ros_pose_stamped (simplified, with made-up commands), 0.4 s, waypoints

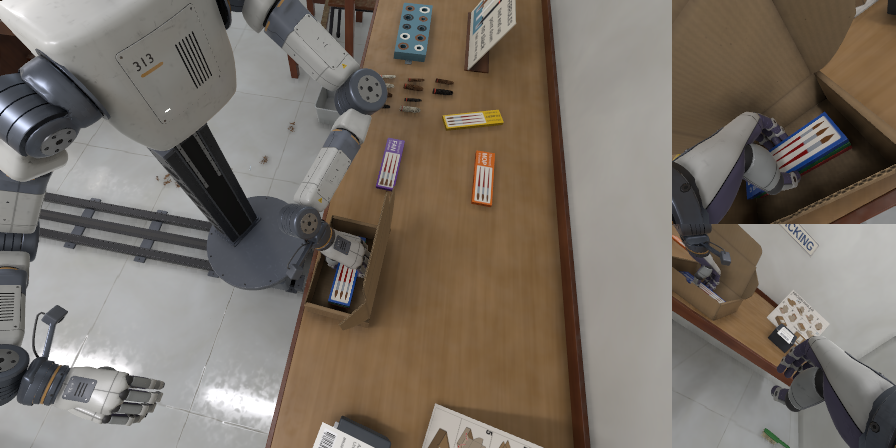R 390 -456 973, 30 16 -94, 84 43 34, 21, tips 15 29 124, 21 64 126, 4 64 126, -13 65 122, -27 67 109. L 524 -12 844, 1 1 -100, -93 -38 -2, 50, tips 15 -15 125, 21 -80 126, 4 -80 125, -12 -80 121, -27 -76 109. Base. Camera 682 -225 1676, -28 32 -90, 79 61 -3
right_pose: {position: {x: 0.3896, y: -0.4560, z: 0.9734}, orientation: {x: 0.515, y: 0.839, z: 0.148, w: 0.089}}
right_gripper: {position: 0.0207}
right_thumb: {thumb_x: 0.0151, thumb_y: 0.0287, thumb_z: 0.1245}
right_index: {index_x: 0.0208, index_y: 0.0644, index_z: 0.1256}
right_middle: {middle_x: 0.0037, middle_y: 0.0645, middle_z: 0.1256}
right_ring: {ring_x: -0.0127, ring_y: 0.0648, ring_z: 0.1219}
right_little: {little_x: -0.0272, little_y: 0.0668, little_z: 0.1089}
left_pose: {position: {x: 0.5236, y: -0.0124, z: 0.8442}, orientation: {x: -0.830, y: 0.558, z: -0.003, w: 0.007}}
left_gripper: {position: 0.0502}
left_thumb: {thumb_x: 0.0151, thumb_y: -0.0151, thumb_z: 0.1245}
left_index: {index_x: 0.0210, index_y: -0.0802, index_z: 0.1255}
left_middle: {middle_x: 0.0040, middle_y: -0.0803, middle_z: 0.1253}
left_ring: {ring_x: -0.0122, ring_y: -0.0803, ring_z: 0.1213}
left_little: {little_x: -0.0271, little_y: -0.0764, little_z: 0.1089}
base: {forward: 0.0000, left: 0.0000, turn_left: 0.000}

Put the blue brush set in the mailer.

right_pose: {position: {x: 0.3896, y: -0.4559, z: 0.9735}, orientation: {x: 0.515, y: 0.839, z: 0.148, w: 0.089}}
right_gripper: {position: 0.0206}
right_index: {index_x: 0.0208, index_y: 0.0640, index_z: 0.1256}
right_middle: {middle_x: 0.0038, middle_y: 0.0646, middle_z: 0.1256}
right_ring: {ring_x: -0.0120, ring_y: 0.0642, ring_z: 0.1219}
right_little: {little_x: -0.0273, little_y: 0.0669, little_z: 0.1089}
left_pose: {position: {x: 0.5236, y: -0.0124, z: 0.8438}, orientation: {x: -0.830, y: 0.558, z: -0.004, w: 0.007}}
left_gripper: {position: 0.0550}
left_thumb: {thumb_x: 0.0151, thumb_y: -0.0119, thumb_z: 0.1246}
left_index: {index_x: 0.0210, index_y: -0.0826, index_z: 0.1255}
left_middle: {middle_x: 0.0040, middle_y: -0.0831, middle_z: 0.1253}
left_ring: {ring_x: -0.0123, ring_y: -0.0832, ring_z: 0.1213}
left_little: {little_x: -0.0270, little_y: -0.0793, little_z: 0.1089}
